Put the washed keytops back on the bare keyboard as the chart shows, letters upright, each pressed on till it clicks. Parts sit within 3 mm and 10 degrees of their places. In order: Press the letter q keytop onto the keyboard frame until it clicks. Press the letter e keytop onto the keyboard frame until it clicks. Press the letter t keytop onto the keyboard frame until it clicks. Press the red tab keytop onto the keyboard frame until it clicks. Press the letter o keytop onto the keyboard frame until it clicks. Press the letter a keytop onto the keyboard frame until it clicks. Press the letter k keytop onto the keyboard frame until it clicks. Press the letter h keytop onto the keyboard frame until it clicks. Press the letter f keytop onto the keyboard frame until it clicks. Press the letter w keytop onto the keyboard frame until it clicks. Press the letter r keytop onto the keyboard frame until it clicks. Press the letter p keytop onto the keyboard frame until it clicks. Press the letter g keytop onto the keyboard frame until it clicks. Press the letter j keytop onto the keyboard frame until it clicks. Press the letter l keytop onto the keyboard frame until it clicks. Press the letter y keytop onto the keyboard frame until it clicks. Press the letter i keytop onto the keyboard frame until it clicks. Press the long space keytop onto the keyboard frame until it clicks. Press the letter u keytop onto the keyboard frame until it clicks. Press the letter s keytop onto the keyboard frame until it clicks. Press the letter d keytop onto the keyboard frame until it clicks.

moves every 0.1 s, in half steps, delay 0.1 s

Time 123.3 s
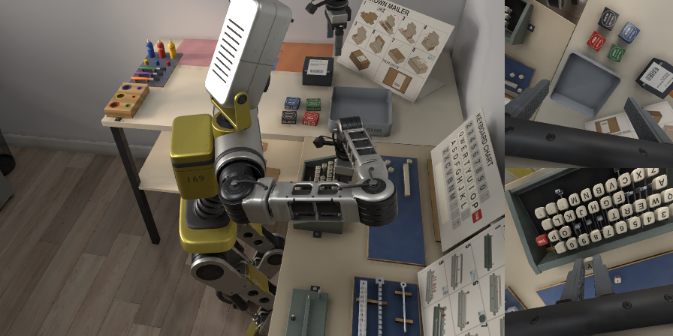C544 R546745480500600500527500596014e550681406 L550690585500600500491500600110e479649593

R454504547501488502500
R473510528501492502500
R489522512
R495530503
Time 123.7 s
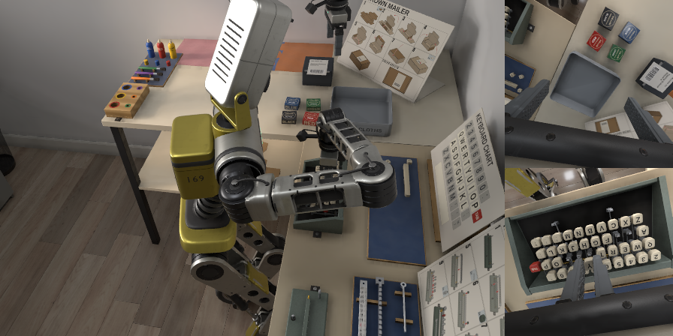C544 R537746488500600500519500598014e552681418 L550690585500600500491500600110e479649593

R500522500
hold
hold
hold
R502504499
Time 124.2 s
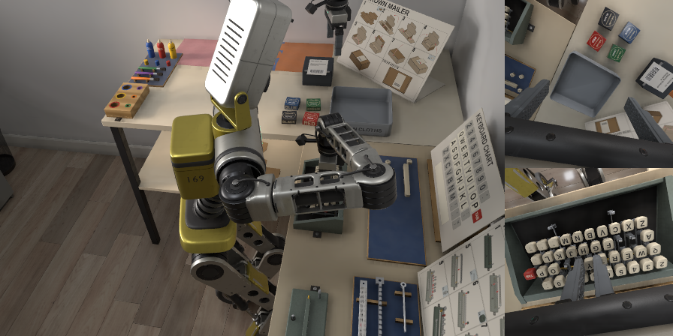C544 R537751489500600500519500598014e552683419 L550690585500600500491500600110e479649593

R504508499
R504510499
R502508499
hold
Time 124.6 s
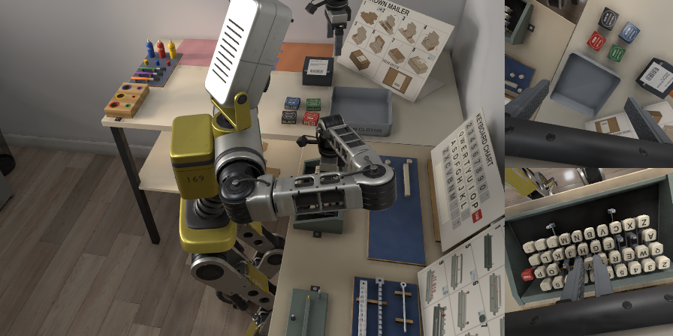C544 R537752489500600500519500598014e552684419 L550690585500600500491500600110e479649593

hold
R500504500500500500510
R500504500500500500505
hold
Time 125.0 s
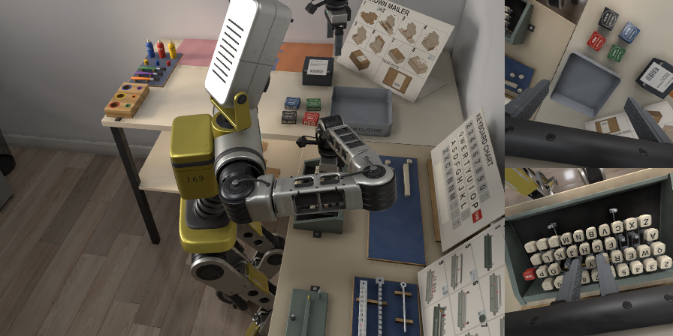C544 R537752488500600501519499598024e552684419 L550690585500600500491500600110e479649593

hold
hold
R500498500
R500490500
R500490500
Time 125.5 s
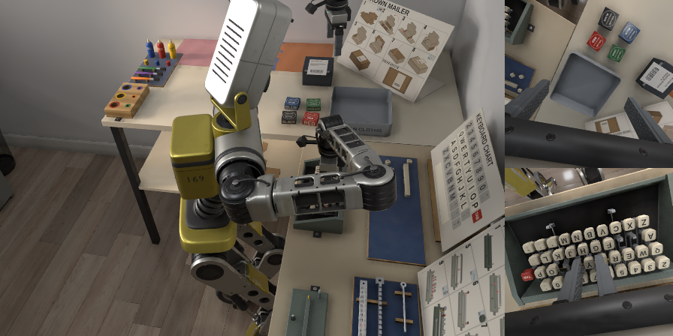C544 R537752489500600500519500598019e552684419 L550690585500600500491500600110e479649593

R500494500
hold
R500498500500500500481
hold
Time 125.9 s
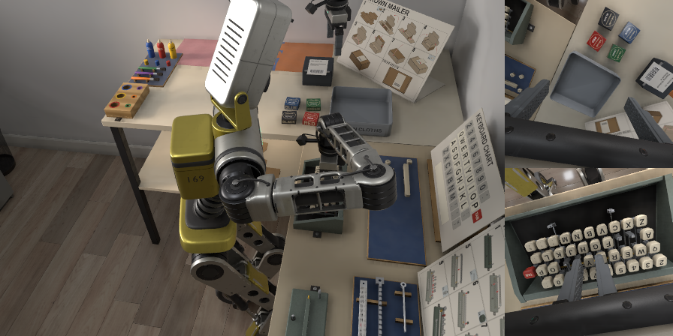C544 R537750489500600500519500598019e552683419 L550690585500600500491500600110e479649593

hold
hold
R500510500
R500526500
R500530500
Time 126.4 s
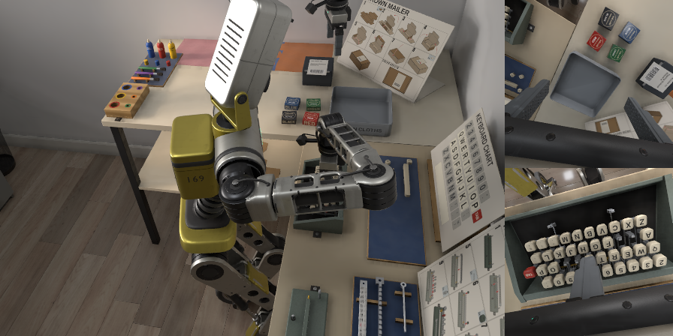C544 R537751489500600500519500598000e552683419 L550690585500600500491500600110e479649593

hold
hold
hold
hold
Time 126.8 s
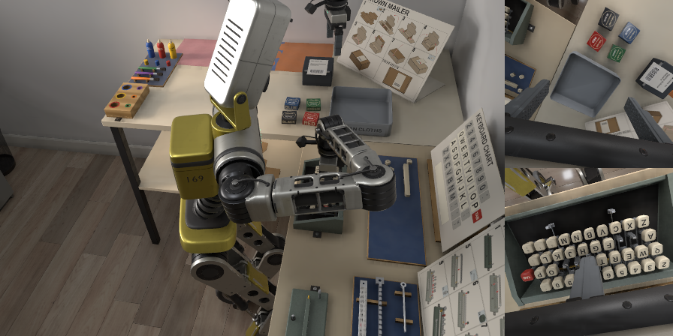C544 R537752489500600501519499598000e552684419 L549690585500600500491500600110e479649593

hold
R500498500
R502478499498500501520
R518470498500502500500
R536478493500504500500
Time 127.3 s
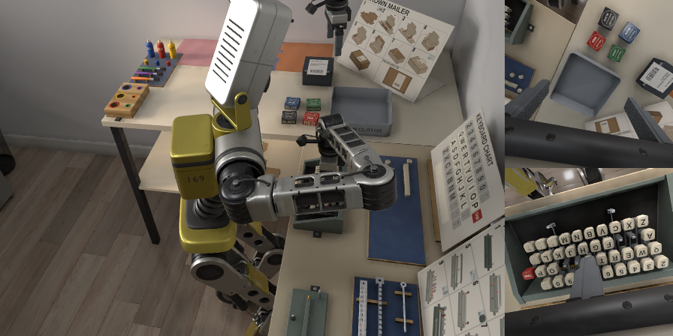C544 R537750489500600500519500598000e552683419 L550690585500600500491500600110e479650593

R562490488500508500500
R584498485500510500500
R602508483500514500500e498506479
R608520481500514500500
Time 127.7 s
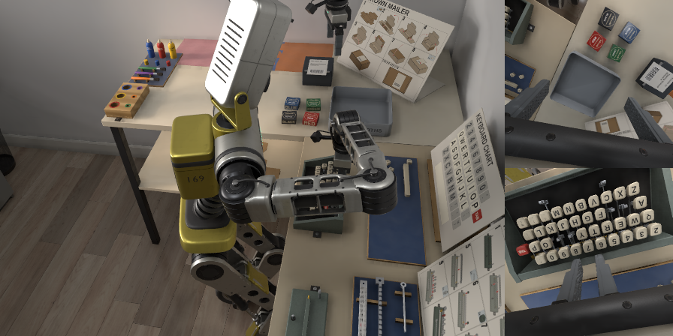C544 R550747486500600500524500597020e552683415 L550690585500600500491500600110e479649593

R599548482502512499500
R584572485502510499500
R560558489499508498500
R536530496
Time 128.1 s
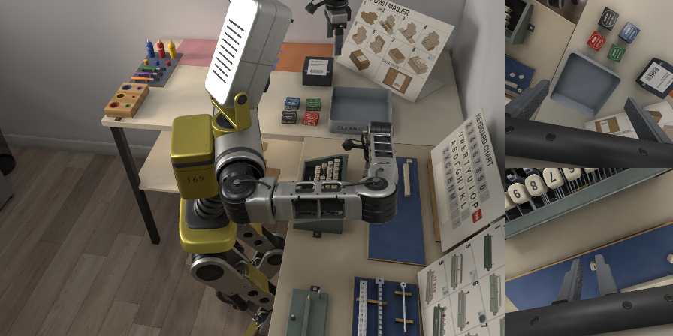C544 R570757483499600501533500595020e552689413 L550690585500600500491500600110e479649593

R516510499
hold
R500500500
hold
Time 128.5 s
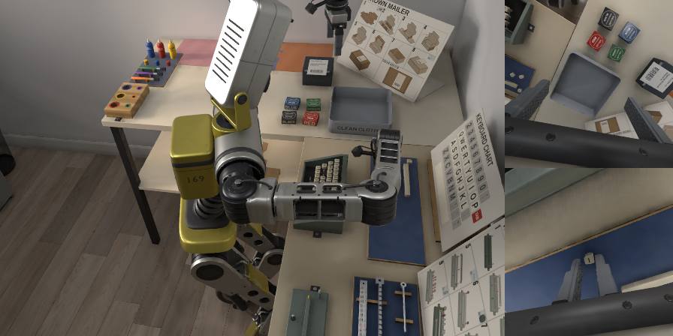C544 R575760482500600500534500594020e553691415 L550690585500600500491500600110e479649593

hold
hold
R500514500500502500500
R500526500
R500522500
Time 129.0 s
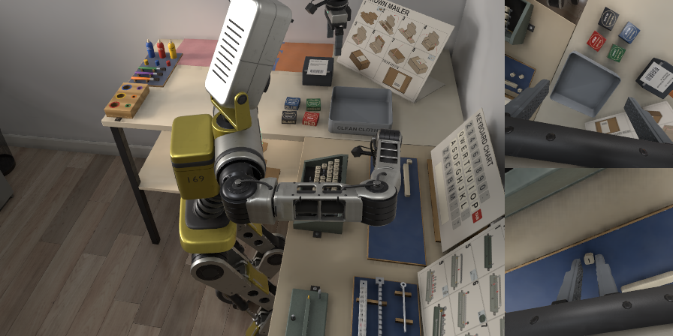C544 R575761482500600500535500594020e553692415 L550690585500600500491500600110e479649593

R498508501500500500480
hold
R500500500
hold
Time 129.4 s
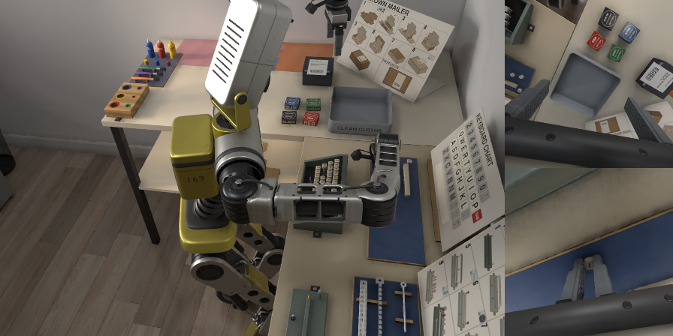C544 R575764482500600500535500594013e553693415 L550690585500600500491500600110e479649593

R500498500
R500484500
R497470499
R480462499500498500500
R460458498500494500500
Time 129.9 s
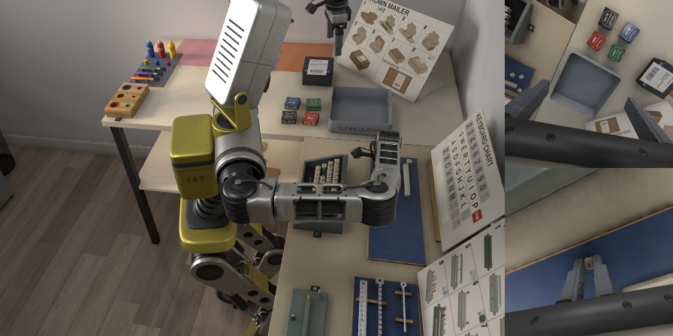C544 R575761482500600500535500594014e553692414 L550690585500600500491500600110e479649593

R435436495500492500500
R412420494501490502500
R395442493498488501500e489456481
R387480493498486501500e493472490
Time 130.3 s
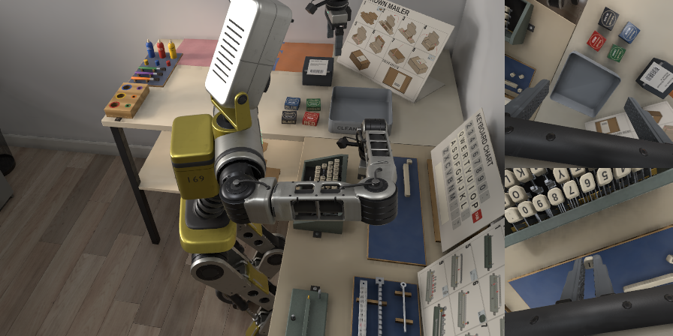C544 R562748481501600501530499595014e551684410 L550690585500600500491500600110e479649593

R395500493499486503500
R409502493501488502500
R436506497
R460512498498496501500
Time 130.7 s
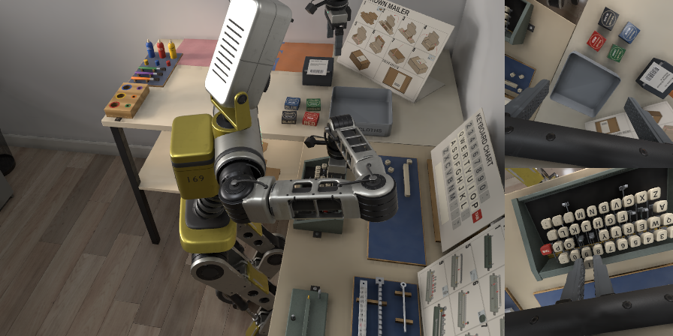C544 R540745479501600500520500598014e550680409 L550690585500600500491500600110e479649593

R483524499
R494530499
R500520500501500502500
R500508500
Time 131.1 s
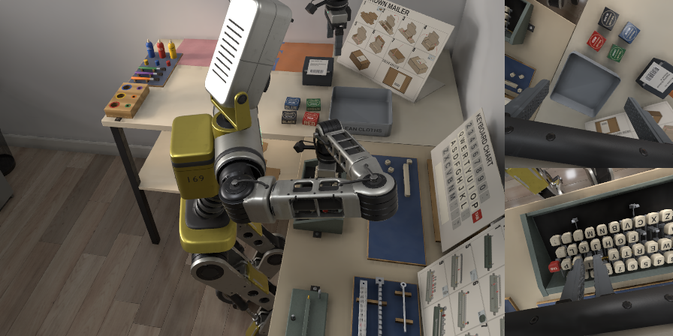C544 R535750479500600499519501598014e551682410 L550690585500600500491500600110e479649593

hold
hold
R503502501
R506506498
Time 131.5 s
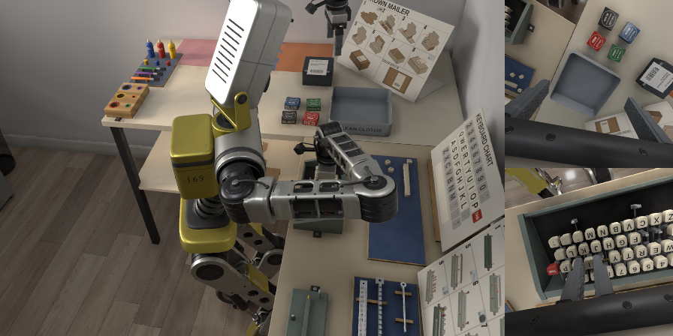C544 R535751479500600500519500598014e551683410 L550690585500600500491500600110e479649593

R504508499
R502508499
hold
hold
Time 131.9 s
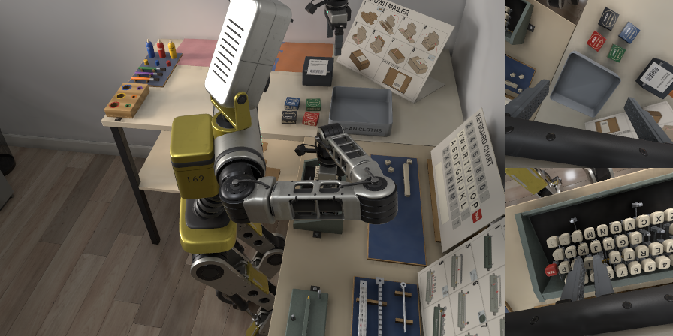C544 R535752479499600500519500598014e551684410 L550690585500600500491500600110e479649593

R502504499499500498510
R502504499499500498505
hold
hold
R501502502
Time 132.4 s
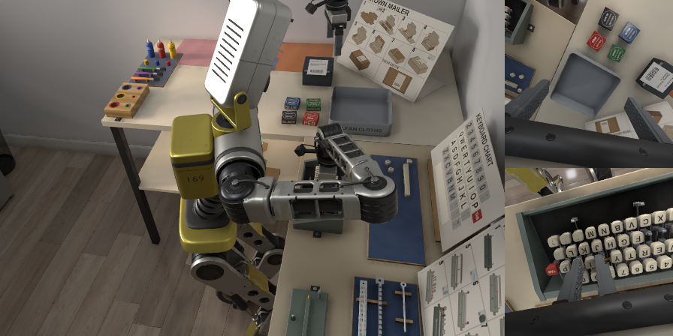C544 R536752479500600499519501598019e551684410 L550690585500600500491500600110e479649593

R499496503
R499490503
R499490503
hold
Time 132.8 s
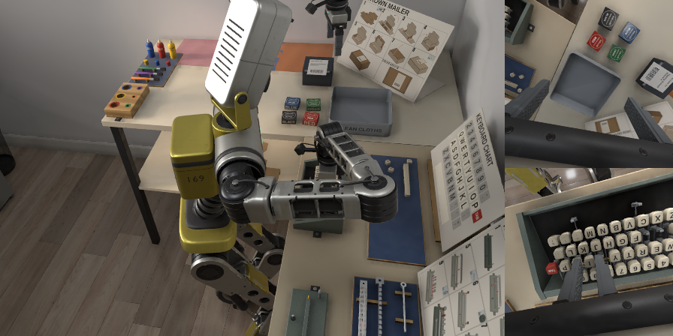C544 R536751479500600499519501598019e551683410 L550690585500600500491500600110e479649593

hold
R500500500502500499481
hold
hold
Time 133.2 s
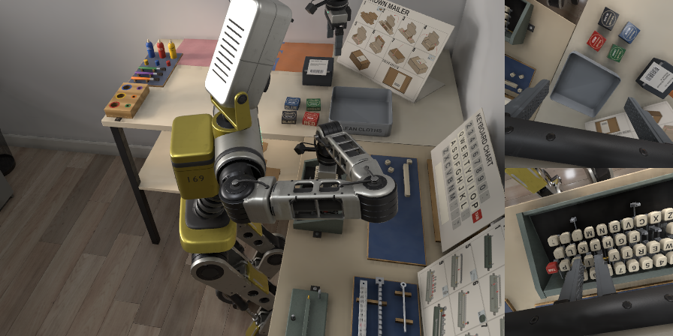C544 R535750479501600500519500598001e551683410 L550690585500600500491500600110e479649593

R500500500
R500502500
R500516500
R500530500
R500524500
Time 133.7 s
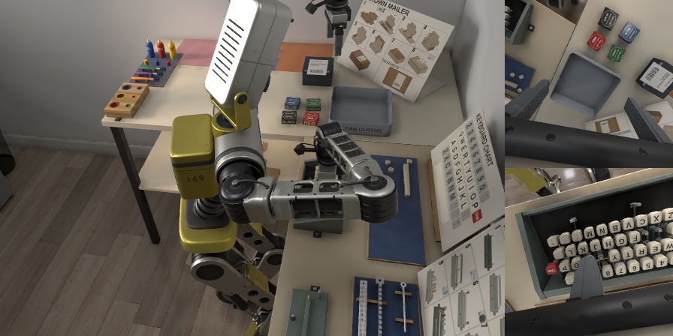C544 R535752479501600500519500598000e551683410 L550690585500600500491500600110e479649593

hold
R500522500499500503500
hold
hold
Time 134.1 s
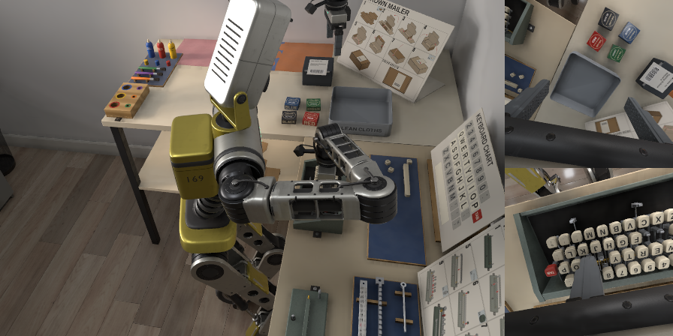C544 R535752479501600500519499598000e551684410 L549690585500600500491500600110e479649593

R500498500
R503478501498502501520
R519470507500512500500e496478501
R538478513500526500500
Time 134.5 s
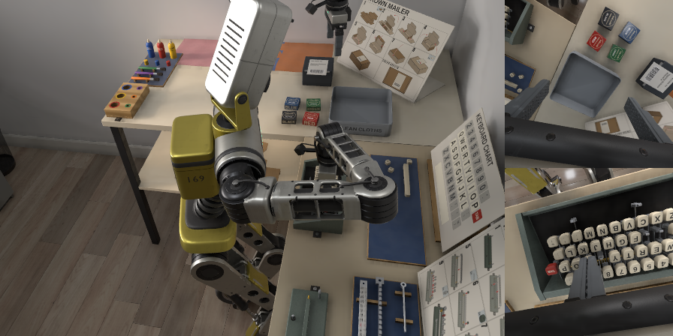C544 R536750479500600500519500598015e551683410 L550690585500600500491500600110e479649593

R567490521500546500500
R590498527500562500500
R606502533500572500500
R615504536502578499500
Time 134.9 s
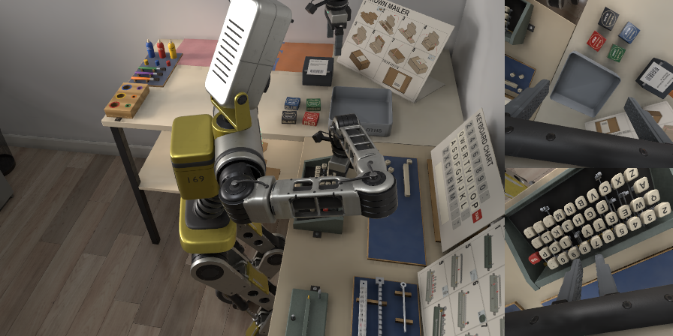C544 R549747483500600500548500587020e551681412 L550690585500600500491500600110e479649593

R619516538502582499500
R621532537502582499500
R617544535501580497500
R611548534501576497500
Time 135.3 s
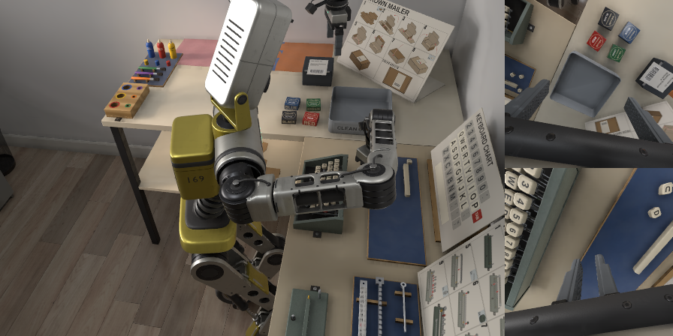C544 R573751491499600500589501546020e553686423 L550690585500600500491500600110e479649593

R598540531501568497500
R585530527499560498500
R568518522501546497500
R544510516501530497500
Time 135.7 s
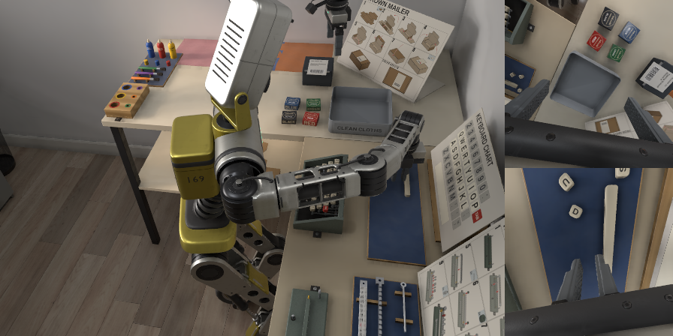C544 R595759497499600500600501497020e552694440 L550690585500600500491500600110e479649593

R525502509501516497500
hold
hold
R500500500500500500500
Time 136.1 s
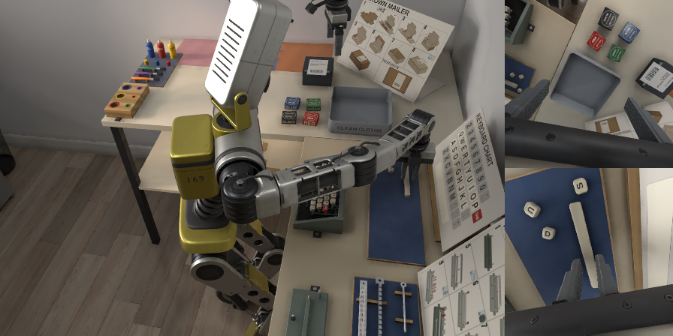C544 R601760500500600500598500482020e549697450 L550690585500600500491500600110e479649593

hold
hold
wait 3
R498502501
hold
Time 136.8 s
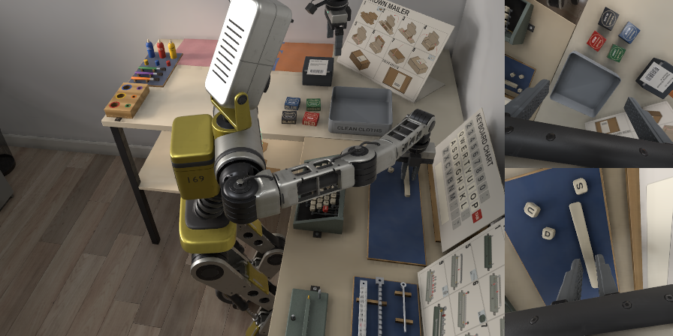C544 R601760500500600500598500482020e549697450 L550690585500600500491500600110e479649593

hold
R502502499
R502514499
R500524500
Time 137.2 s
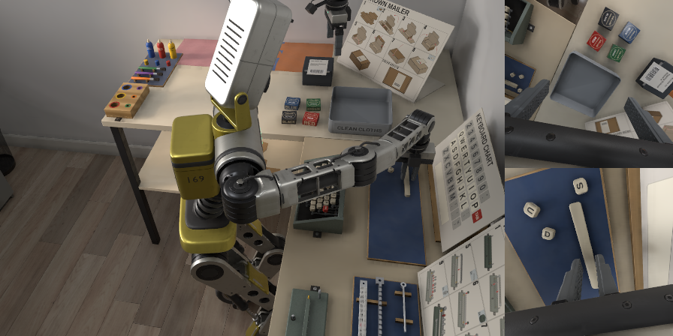C544 R601761500500600500598500482020e549697450 L550690585500600500491500600110e479649593

R500520500
R500508500500500500480
R500502500
hold
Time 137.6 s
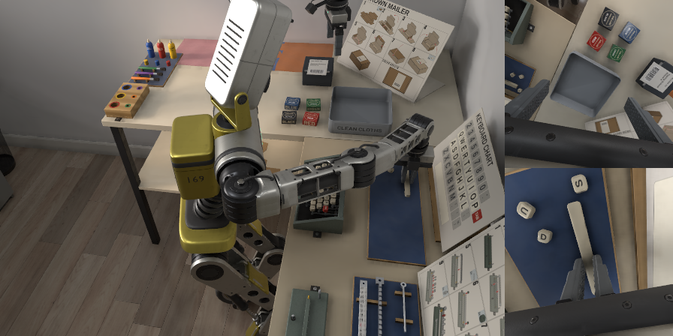C544 R601764500500600500598500482013e549699450 L550690585500600500491500600110e479649593

hold
R500498500
R500486500
R497472499
R482472498
R461478495
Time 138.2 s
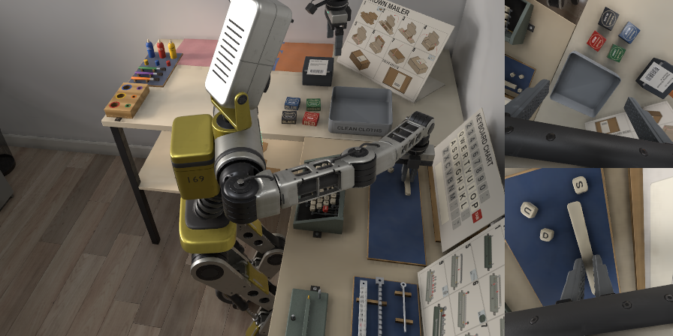C544 R601761500500600500598500482013e549698449 L550690585500600500491500600110e479649593

R436476490499500498500e517458431
R418468489501500497500e512446427
R400456487499500496500e505444427
R386446484498500494500e497440435
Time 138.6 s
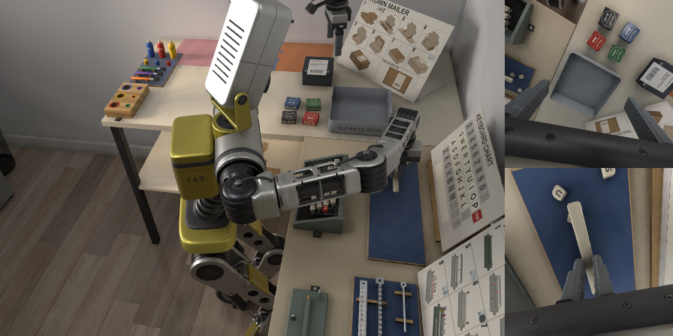C544 R588756498502600500598498482013e552689436 L550690585500600500491500600110e479650593

R378450483498500489500
R378466483497502488500
R379484484496502486500
R379494484495500482500
